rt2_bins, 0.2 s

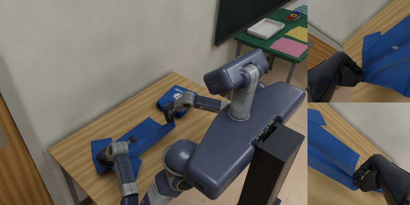R 521 -207 129, 0 0 -100, 100 0 0, 1, tips 15 35 125, 22 50 125, 6 51 126, -12 48 122, -28 49 110. L 520 213 131, 0 0 -100, -100 -1 0, 0, tips 15 -38 126, 19 -53 126, 4 -53 126, -12 -47 122, -28 -49 110. Base. Camera -256 646 1244, 55 -52 -65, -70 -71 -3

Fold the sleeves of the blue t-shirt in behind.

0 128 128 135 128 128 128 255 128 128 128 128 128 128 128 128 128 128 128 128 128 128 128 127 128 134 128 128 128 255 128 128 128 128 128 128 128 128 128 128 128 128 128 128 128 128 128 128
